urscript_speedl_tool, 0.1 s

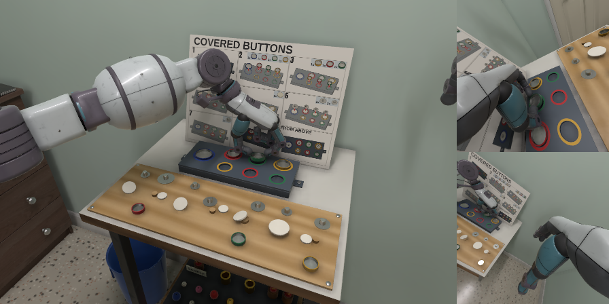R 272 161 307, 0 100 0, 34 0 94, 119, tips 21 -14 152, 30 130 154, 6 130 155. L 76 456 671, 5 100 -1, -99 5 14, 16, tips 25 -32 134, 26 -81 136, 9 -55 79. Camera 486, 0 55 83, 100 1 0

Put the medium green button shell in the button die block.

speedl(in_tool([0.000, 0.000, 0.000, 0.00, 0.00, 0.00]), a=5) # right
rq_move(0) # right
set_thumb([0.000, 0.000, 0.000]) # right
set_index([0.000, 0.000, 0.000]) # right
set_middle([0.000, 0.000, 0.000]) # right
speedl(in_tool([0.001, 0.001, -0.004, 0.00, 0.00, 0.00]), a=5) # left
rq_move(254) # left
set_thumb([0.000, 0.000, 0.000]) # left
set_index([0.000, 0.000, 0.000]) # left
set_middle([0.000, 0.000, 0.000]) # left
